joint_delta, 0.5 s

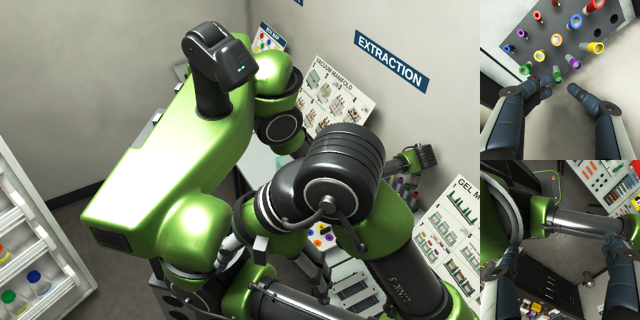R joints 14 92 124 9 104 -8, 210 -267 1637, 0 0 -100, 100 0 0, 126, tips 0 -75 146, 12 74 147, -12 74 147. L joints 37 25 65 -38 -63 -120, 515 633 932, 0 10 -100, 4 99 10, 22, tips 0 20 145, 12 -19 147, -12 -19 147. Torso joints 768. Base. Camera 290 -540 2148, -26 66 -71, 95 30 -7

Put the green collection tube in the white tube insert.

L499505449479536536499t500500499i500500500m500500500 B500500500
